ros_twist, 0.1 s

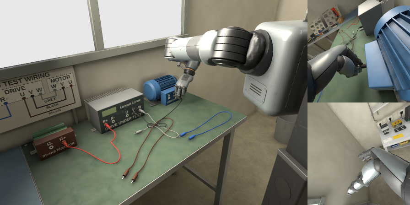R 445 -307 567, 76 52 -39, 42 -85 -31, 96, tips 17 -13 122, 29 106 123, 6 107 125, -18 107 121. L 565 243 52, 9 11 -99, 78 -63 0, 0, tips 13 -42 122, 24 -59 127, 6 -51 124, -14 -43 56. Base. Camera -474 518 566, 88 -11 -46, -14 -99 -3

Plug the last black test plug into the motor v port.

right_twist: {linear: {x: 0.000, y: 0.000, z: 0.000}, angular: {x: 0.00, y: 0.00, z: 0.00}}
right_gripper: {position: 0.096}
right_thumb: {thumb_x: 0.000, thumb_y: 0.000, thumb_z: 0.000}
right_index: {index_x: 0.000, index_y: 0.000, index_z: 0.000}
right_middle: {middle_x: 0.000, middle_y: 0.000, middle_z: 0.000}
right_ring: {ring_x: 0.000, ring_y: 0.000, ring_z: 0.000}
left_twist: {linear: {x: -0.030, y: -0.012, z: -0.005}, angular: {x: 0.00, y: 0.00, z: 0.00}}
left_gripper: {position: 0.000}
left_thumb: {thumb_x: 0.000, thumb_y: 0.000, thumb_z: 0.000}
left_index: {index_x: 0.000, index_y: 0.000, index_z: 0.000}
left_middle: {middle_x: 0.000, middle_y: 0.000, middle_z: 0.000}
left_ring: {ring_x: 0.000, ring_y: 0.000, ring_z: 0.000}
cmd_vel: {linear: {x: 0.000, y: 0.000}, angular: {z: 0.00}}
